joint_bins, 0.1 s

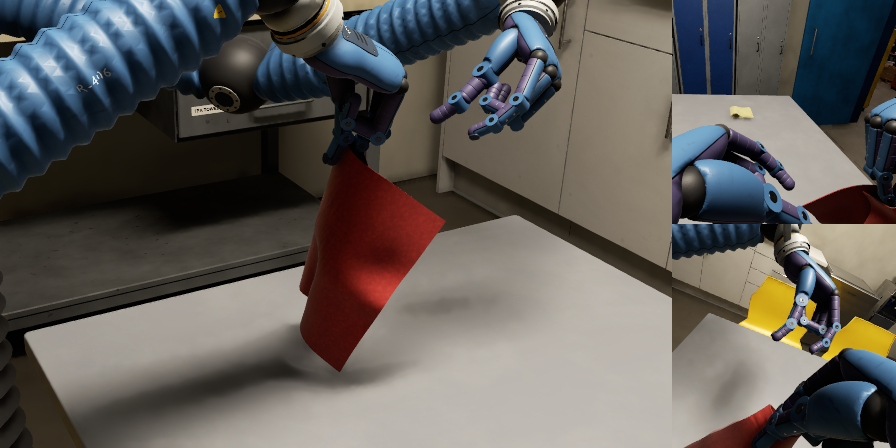R joints 83 41 -54 96 81 -76 25, 812 -155 252, -14 26 -96, 87 48 0, 0, tips 17 30 144, 15 43 143, 7 37 68, -10 35 57. L joints 80 4 -27 52 86 -88 8, 916 -71 270, -55 -56 -62, -71 71 0, 28, tips 16 -10 144, 15 -71 142, 6 -35 80, -9 -32 71. Torso joints 235. Camera 1002 -994 560, -21 89 -41, 97 24 3

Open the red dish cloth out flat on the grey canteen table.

128 128 128 128 128 128 128 0 128 128 128 128 128 128 128 128 128 128 128 128 128 128 128 128 128 128 128 56 128 128 128 128 128 128 128 128 128 128 128 128 128
